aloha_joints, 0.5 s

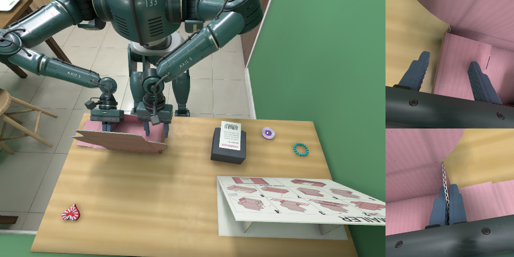R joints 94 30 -123 119 18 -77 116, 515 -115 38, 84 -2 -55, -3 -100 0, 2. L joints 118 24 -126 104 92 -53 75, 504 88 89, 32 -6 -94, -4 -100 5, 58. Torso joints 266. Base. Camera 793 223 670, -48 -1 -88, -3 100 1
[2.057, 0.418, -2.201, 1.810, 1.604, -0.931, 1.305, 0.52, 1.634, 0.532, -2.144, 2.075, 0.308, -1.340, 2.019, 0.02, 0.266, 0.000, 0.000, 0.000]

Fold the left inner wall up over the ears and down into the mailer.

[1.890, 0.386, -2.202, 1.838, 1.193, -0.961, 1.594, 0.27, 1.606, 0.518, -2.166, 2.065, 0.245, -1.367, 2.047, 0.00, 0.265, 0.000, 0.000, 0.000]
